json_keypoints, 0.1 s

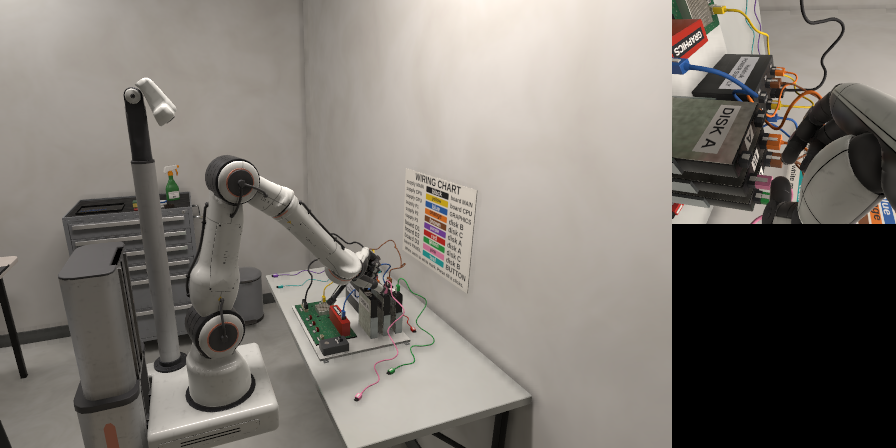R 616 238 202, 80 7 -60, 1 99 13, 7, tips 25 46 155, 25 87 157, 9 62 106, -14 57 93, -30 55 84. Base. Camera 33 -931 814, 33 90 -29, 94 -34 -1
{"arm": {"points": [520.6, 230.1, 273.9, 616.0, 224.5, 200.1, 616.4, 251.2, 203.4], "thumb": [24.6, 46.3, 154.6], "index": [25.0, 87.2, 156.7], "middle": [9.0, 61.9, 105.7], "ring": [-14.2, 57.2, 93.4], "little": [-30.1, 55.1, 84.4]}, "base": [0.0, 0.0, 0.000]}

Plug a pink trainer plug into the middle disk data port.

{"arm": {"points": [517.3, 233.5, 279.5, 612.7, 221.5, 205.9, 614.0, 253.6, 209.4], "thumb": [23.6, 40.3, 154.6], "index": [24.0, 93.2, 156.7], "middle": [8.9, 61.8, 105.9], "ring": [-14.3, 57.3, 93.1], "little": [-29.7, 55.0, 84.3]}, "base": [-0.1, -0.2, 0.000]}
